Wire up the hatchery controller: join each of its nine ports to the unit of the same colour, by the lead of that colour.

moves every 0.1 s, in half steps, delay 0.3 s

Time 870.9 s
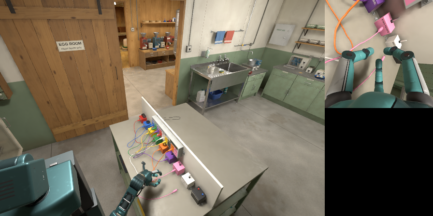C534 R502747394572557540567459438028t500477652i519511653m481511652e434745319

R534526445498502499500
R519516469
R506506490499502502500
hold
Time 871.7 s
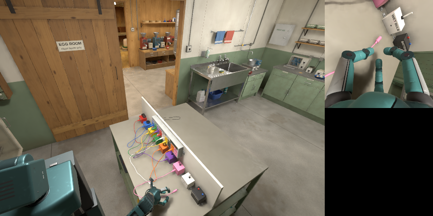C534 R513756374572558538566459437028t500477652i519511653m481511652e434747311

R522506514
R536510526501498498500
R548516533501496498500
R552518534500496500500
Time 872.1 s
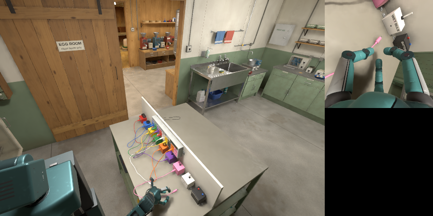C534 R515757375572558538566459437028t500477652i519511653m481511652e434747311

R547518532
R535520524
R521520515
R512516508
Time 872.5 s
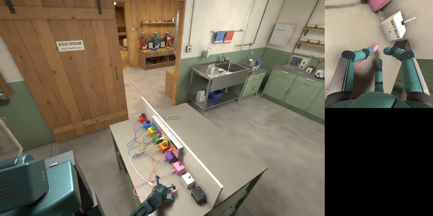C534 R526760383572557540567459438028t500477652i519511653m481511652e443743316

R506512502
R503512500
R500514500t500502500i497499500m502499500
R500512500t500508500i493496500m507496500
